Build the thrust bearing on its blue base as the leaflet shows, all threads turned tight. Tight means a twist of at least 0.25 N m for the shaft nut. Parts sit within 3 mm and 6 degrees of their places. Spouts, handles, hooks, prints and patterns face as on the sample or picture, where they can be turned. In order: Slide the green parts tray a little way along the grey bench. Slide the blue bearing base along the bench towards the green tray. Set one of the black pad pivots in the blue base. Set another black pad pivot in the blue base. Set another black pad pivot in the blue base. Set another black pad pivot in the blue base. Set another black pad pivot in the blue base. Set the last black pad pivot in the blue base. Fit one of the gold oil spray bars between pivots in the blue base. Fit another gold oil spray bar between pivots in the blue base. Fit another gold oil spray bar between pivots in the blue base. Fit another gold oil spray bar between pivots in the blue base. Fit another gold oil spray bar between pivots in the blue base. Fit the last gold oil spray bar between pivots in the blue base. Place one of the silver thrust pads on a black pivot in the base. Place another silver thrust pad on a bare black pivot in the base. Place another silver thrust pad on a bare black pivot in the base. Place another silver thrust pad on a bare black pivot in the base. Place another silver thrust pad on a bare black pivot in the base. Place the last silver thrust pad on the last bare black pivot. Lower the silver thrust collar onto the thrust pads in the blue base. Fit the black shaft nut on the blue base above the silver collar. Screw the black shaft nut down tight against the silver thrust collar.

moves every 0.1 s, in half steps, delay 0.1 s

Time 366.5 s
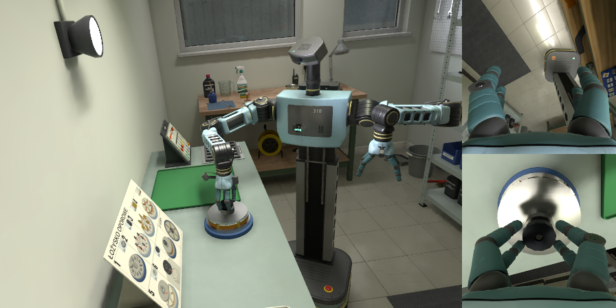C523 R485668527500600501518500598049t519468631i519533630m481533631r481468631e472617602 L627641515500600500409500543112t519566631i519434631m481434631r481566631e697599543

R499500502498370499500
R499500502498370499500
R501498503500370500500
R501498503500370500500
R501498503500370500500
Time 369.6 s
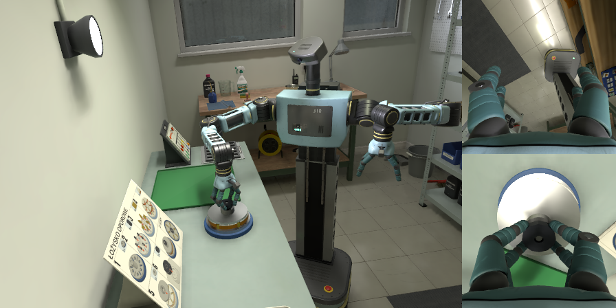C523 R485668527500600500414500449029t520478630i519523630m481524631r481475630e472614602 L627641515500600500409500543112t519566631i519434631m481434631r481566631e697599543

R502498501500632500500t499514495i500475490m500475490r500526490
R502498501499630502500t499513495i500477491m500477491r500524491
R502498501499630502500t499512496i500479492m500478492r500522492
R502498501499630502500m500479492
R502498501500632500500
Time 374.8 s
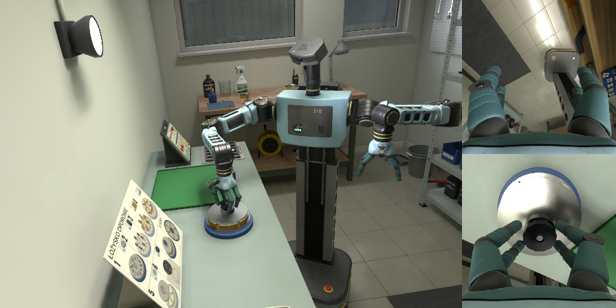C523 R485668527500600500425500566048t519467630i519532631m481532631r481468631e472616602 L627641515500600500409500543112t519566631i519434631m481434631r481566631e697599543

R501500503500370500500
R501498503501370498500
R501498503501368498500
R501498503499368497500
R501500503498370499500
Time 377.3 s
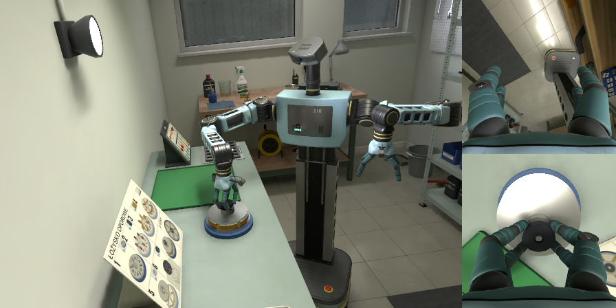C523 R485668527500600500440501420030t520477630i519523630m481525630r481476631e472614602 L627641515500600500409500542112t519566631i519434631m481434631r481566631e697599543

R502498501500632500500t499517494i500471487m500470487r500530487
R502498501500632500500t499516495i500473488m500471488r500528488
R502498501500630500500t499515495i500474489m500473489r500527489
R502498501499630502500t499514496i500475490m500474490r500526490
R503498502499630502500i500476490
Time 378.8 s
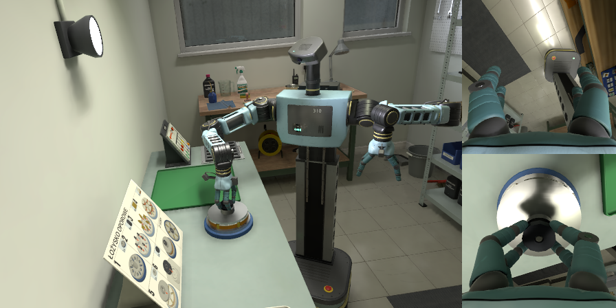C523 R485668527500600500543500590030t519477630i519523630m481525631r481476631e473618602 L627641515500600500409500543112t519566631i519434631m481434631r481566631e697599543

R503498499500632500500
R503498499500632500500
R502498501500630500500
R502498501500630500500
R502498501500630500500r500524491
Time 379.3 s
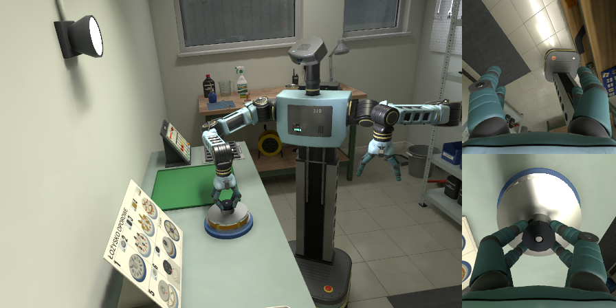C523 R485669527500600500599500514030t519477630i519523630m481525631r481476631e473619602 L627641515500600500409500543112t519566631i519434631m481434631r481566631e697599543

R502498501500630500500
R502498501500632500500
R502498501500632500500
R502498501500624500500
R502498501500586500500
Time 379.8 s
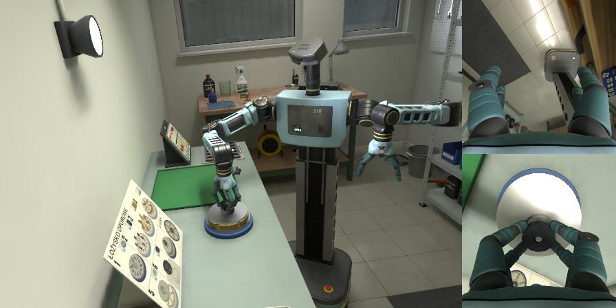C523 R485669527500600500566500425030t519477630i519523630m481525631r481476631e473621602 L627641515500600500409500542112t519566631i519434631m481434631r481566631e697599543

R502498501500544500500i501476490
R502498501500514500500
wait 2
Rt499510498i500482494m501481494r501519494
Rt500503499i500494498m500493498r500506498
R502498501500498500500t500499500i500501500m500501500r500499500
R501498503500490500500t500497500i500503500m500503500r500497500
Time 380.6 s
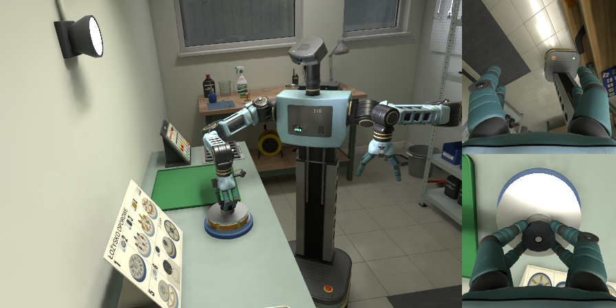C523 R485669527500600500543500409031t519476630i519523630m481525631r481475631e474622602 L627641515500600500409500543112t519566631i519434631m481434631r481566631e697599543

R501498503500456500500t500496500i500505500m500505500r500496500
R499498502500414500500t499494500i500508500m500506500r500495500
R499498502500384500500t499493500i500507500r500495500
R499500502500372500500t499496500r500497500
R501500503500370500500t500499501i500502501
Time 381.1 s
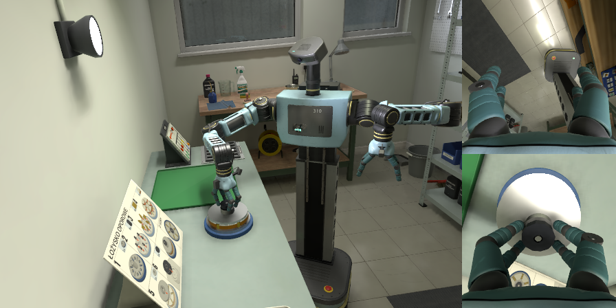C523 R485668527500600500575500434045t519469630i519530630m481531631r481469631e473621602 L627641515500600500409500542112t519566631i519434631m481434631r481566631e697599543

R501498503498370499500
R501498503498370499500
R501500503500370500500
R501500503500370500500
R501498503500370500500
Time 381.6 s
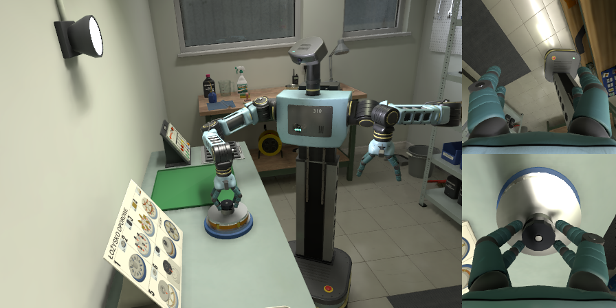C523 R485669527500600500597500525048t519468631i519532631m481532631r481468631e473619602 L627641515500600500409500543112t519566631i519434631m481434631r481566631e697599543

R501498503500368500500
R501498503500368500500
R501498503500370500500
R499498502500370500500
R499500502500370500500
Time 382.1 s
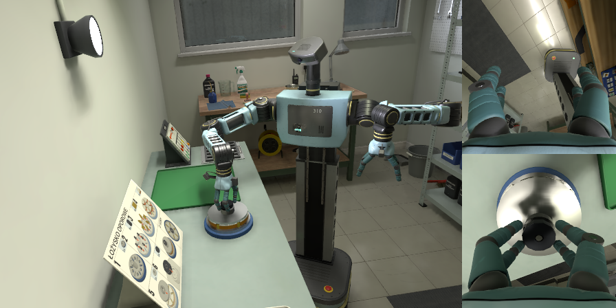C523 R485668527500600500532500595048t519468631i519532631m481532631r481468631e473618602 L627641515500600500409500543112t519566631i519434631m481434631r481566631e697599543

R499500502498370499500
R501500503498370499500
R501498503498370499500
R501498503500368500500
R502498501500368500500
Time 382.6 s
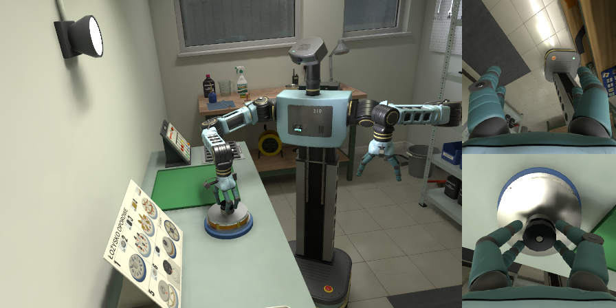C523 R485669527500600500440500580048t519468631i519532631m481532631r481468631e472617602 L627641515500600500409500543112t519566631i519434631m481434631r481566631e697599543

R502498501500368500500
R501500503500370500500
R501500503500370500500
R501500503500370500500
R501498503498370499500
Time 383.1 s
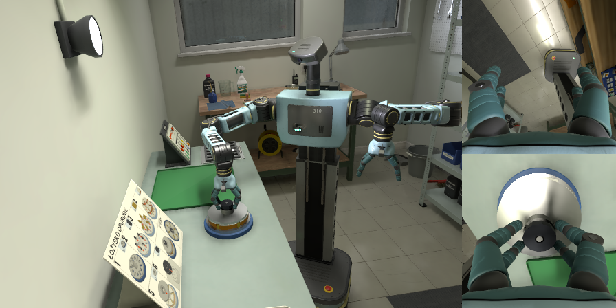C523 R485669527500600500400500494048t519468631i519532631m481532631r481468631e472615602 L627641515500600500409500543112t519566631i519434631m481434631r481566631e697599543

R499498502500370500500
R499498502500370500500
R499498502500370500500
R501498503501370498500
R501500503501376498500
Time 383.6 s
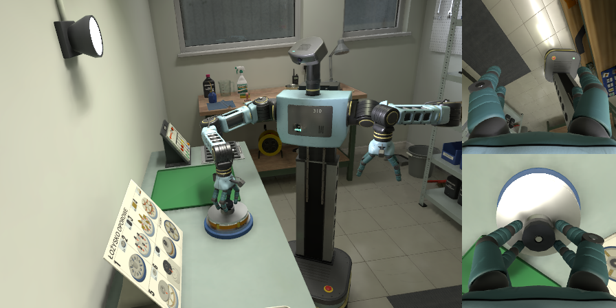C523 R485668527500600500449500414048t519468631i519532631m481532631r481468631e472614602 L627641515500600500409500543112t519566631i519434631m481434631r481566631e697599543

R501500503500412500500
R502500501500454500500
hold
hold
hold
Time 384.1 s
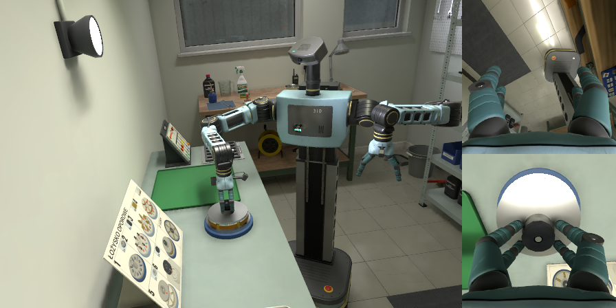C523 R485668527500600500506500400048t519468631i519532631m481532631r481468631e472614602 L627641515500600500409500543112t519566631i519434631m481434631r481566631e697599543

Rt500505500i500495500m500495500r500505500
R501498503500502500500
Rt500505500i500495500
R501498503500510500500t500505500i500494500m500495500r500505500
R501500503500544500500m500496500r500505500
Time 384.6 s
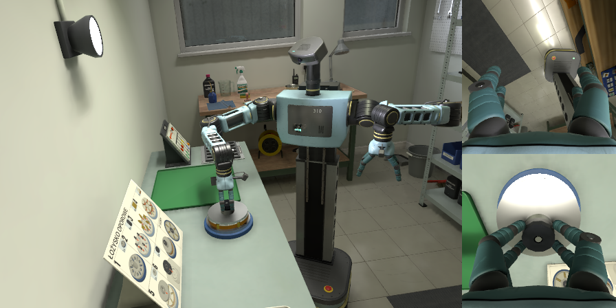C523 R485668527500600500505500400039t519473631i519528631m481528631r481472631e472614602 L627641515500600500409500543112t519566631i519434631m481434631r481566631e697599543

R499500502500586500500t499500500m500496500r500499500e500496500
R499500502500616500500t500510497i500486495m500486496r500513496
R499500502499628502500t500519493i500473489m500473490r500527490
R501500503499630502500t500523491i500468485m500467486r500533486
R501498503499632502500t500521492i500471487m500470487r500530487
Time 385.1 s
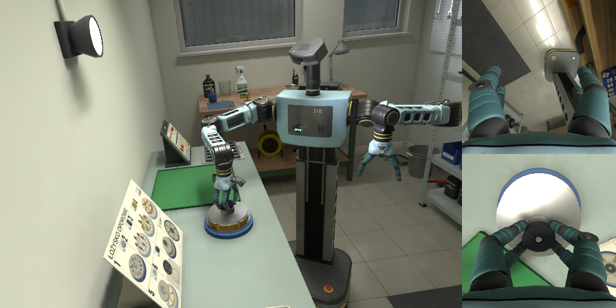C523 R485669527500600501440500420031t519476630i519523630m481525630r481475630e472614602 L627641515500600500409500543112t519566631i519434631m481434631r481566631e697599543

R501498503500632500500t499518494i500472488m500471488r500529489
R501498503500630500500i500473489m500472489r500527490
R501498503500630500500t499516495i500474489m500473489
R502498504499630502500t499515495i500475490m500474490r500526490
R502498504499630502500r500525490
